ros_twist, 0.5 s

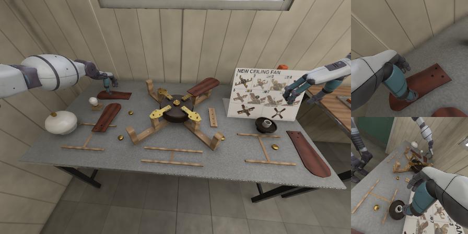R 704 -443 272, 1 0 -100, -1 100 0, 60, tips 21 18 153, 33 98 155, 9 99 155. L 908 602 62, 2 -1 -100, -100 -9 -1, 76, tips 21 -10 153, 30 -106 155, 6 -107 155. Base. Camera 216 13 620, 66 11 -75, 16 -99 0

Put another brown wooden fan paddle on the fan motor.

right_twist: {linear: {x: 0.000, y: 0.000, z: 0.000}, angular: {x: 0.00, y: 0.00, z: 0.00}}
right_gripper: {position: 0.060}
right_thumb: {thumb_x: 0.000, thumb_y: 0.000, thumb_z: 0.000}
right_index: {index_x: 0.000, index_y: 0.000, index_z: 0.000}
right_middle: {middle_x: 0.000, middle_y: 0.000, middle_z: 0.000}
left_twist: {linear: {x: -0.001, y: 0.000, z: -0.061}, angular: {x: 0.02, y: 0.00, z: 0.00}}
left_gripper: {position: 0.077}
left_thumb: {thumb_x: 0.000, thumb_y: 0.000, thumb_z: 0.000}
left_index: {index_x: 0.000, index_y: 0.000, index_z: 0.000}
left_middle: {middle_x: 0.000, middle_y: 0.000, middle_z: 0.000}
cmd_vel: {linear: {x: 0.000, y: 0.000}, angular: {z: 0.000}}
